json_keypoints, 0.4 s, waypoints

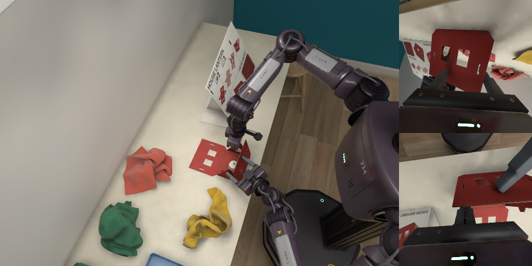R 470 -202 67, 0 0 -100, 30 95 0, 1. L 463 -92 90, 60 -70 -39, 68 70 -22, 80. Base. Camera 505 362 1130, 10 -50 -86, -99 -9 -7
{"right": {"points": [469.6, -201.3, 187.3, 466.4, -211.8, 67.3, 472.8, -191.3, 67.2]}, "left": {"points": [390.6, -8.5, 137.1, 496.4, -57.3, 79.3, 428.7, -127.6, 101.4]}, "base": [0.0, 0.0, 0.000]}

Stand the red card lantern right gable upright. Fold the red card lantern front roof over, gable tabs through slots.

{"right": {"points": [469.8, -201.3, 185.4, 466.3, -210.7, 65.4, 472.1, -191.5, 65.4]}, "left": {"points": [393.4, -11.7, 137.1, 499.2, -60.4, 79.3, 431.5, -130.8, 101.4]}, "base": [0.1, 0.1, 0.000]}
